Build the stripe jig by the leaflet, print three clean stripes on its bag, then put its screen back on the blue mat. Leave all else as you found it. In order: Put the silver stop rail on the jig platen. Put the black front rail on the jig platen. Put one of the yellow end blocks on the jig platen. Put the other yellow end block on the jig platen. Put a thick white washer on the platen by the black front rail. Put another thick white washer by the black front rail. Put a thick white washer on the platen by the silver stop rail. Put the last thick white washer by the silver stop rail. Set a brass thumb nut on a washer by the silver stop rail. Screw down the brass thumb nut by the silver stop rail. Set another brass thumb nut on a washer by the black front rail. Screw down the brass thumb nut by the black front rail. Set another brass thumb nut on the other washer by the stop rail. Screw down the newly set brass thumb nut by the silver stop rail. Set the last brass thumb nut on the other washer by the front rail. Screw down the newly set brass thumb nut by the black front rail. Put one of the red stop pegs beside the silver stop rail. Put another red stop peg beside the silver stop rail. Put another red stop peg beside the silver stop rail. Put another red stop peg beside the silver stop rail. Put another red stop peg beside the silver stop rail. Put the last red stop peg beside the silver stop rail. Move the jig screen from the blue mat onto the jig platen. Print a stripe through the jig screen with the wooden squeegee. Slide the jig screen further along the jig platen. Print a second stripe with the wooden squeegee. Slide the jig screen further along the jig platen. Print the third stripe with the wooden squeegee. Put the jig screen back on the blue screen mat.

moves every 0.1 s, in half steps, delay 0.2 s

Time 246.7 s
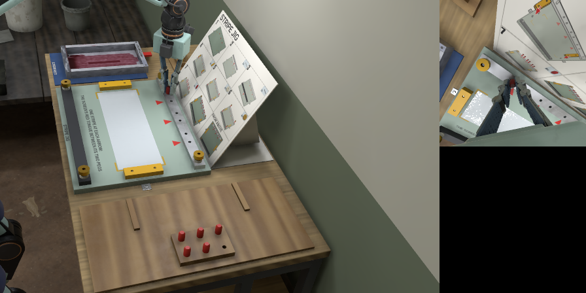C539 R483720588499600501594501467014e419613543

hold
hold
R500502500500500500511
hold
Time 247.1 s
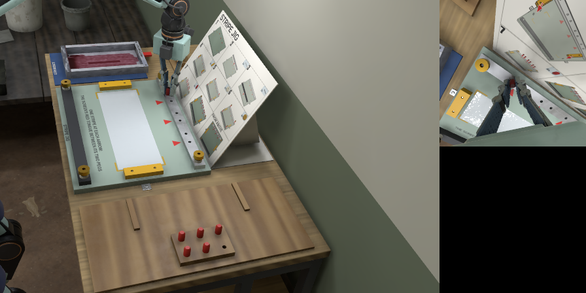C539 R483721588499600501594501467014e419613543

R500502500
hold
R500494500
R500480500
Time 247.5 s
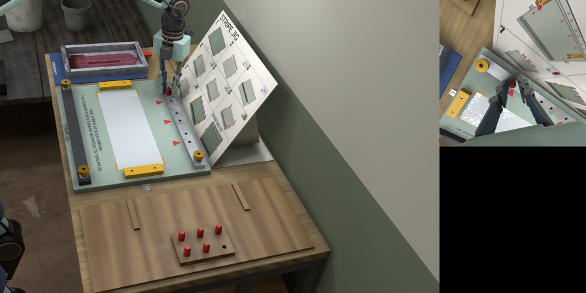C539 R483722588499600501594501467025e419613543

R500464497
R502450490
R504454475
R505472452
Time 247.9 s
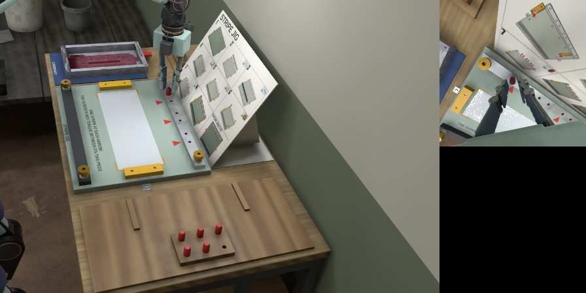C539 R483716587499600501594501467025e418611543

R510488424
R514496399
R516498386
R517500378
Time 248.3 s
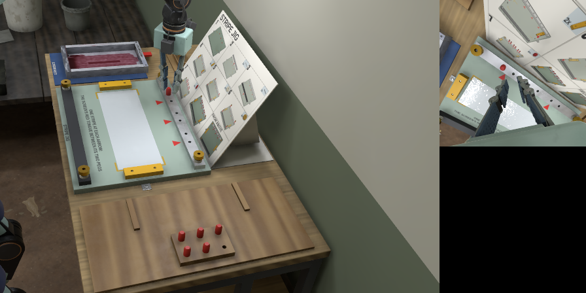C539 R485711575500600501594501467025e417601538

R517500375
R515498379
R515498376
R515500376
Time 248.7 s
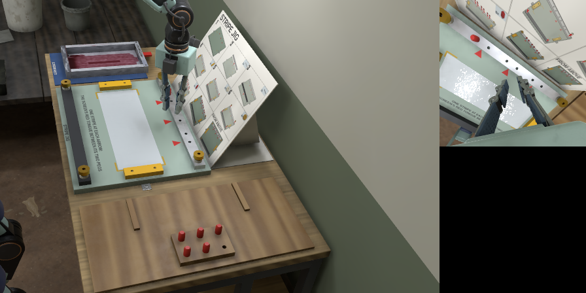C539 R489711548500600501594501467025e420591528

R515500379
R515500379499502501500
R517498378
R517498378
